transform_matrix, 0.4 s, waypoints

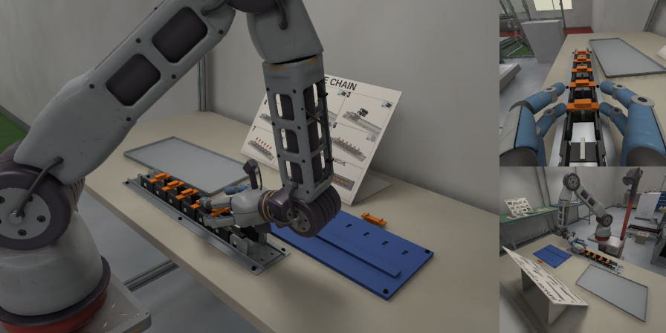R 642 -1 903, -1 93 -37, 100 0 -2, 51, tips 18 -34 147, 18 34 147, -18 34 146, -18 -34 146. Base. Camera 154 -574 1341, 64 64 -42, 71 -70 3
matrix: 0.014 1.000 -0.008 0.642 0.374 0.002 0.928 -0.001 0.927 -0.015 -0.374 0.903; gripper: 0.051; thumb: 0.018 -0.034 0.147; index: 0.018 0.034 0.147; middle: -0.018 0.034 0.146; ring: -0.018 -0.034 0.146
base: 0.000 0.000 0.000

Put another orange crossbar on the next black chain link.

matrix: 0.009 1.000 -0.005 0.640 0.376 0.001 0.927 -0.002 0.927 -0.010 -0.376 0.899; gripper: 0.053; thumb: 0.018 -0.034 0.146; index: 0.018 0.033 0.146; middle: -0.018 0.028 0.145; ring: -0.018 -0.027 0.145
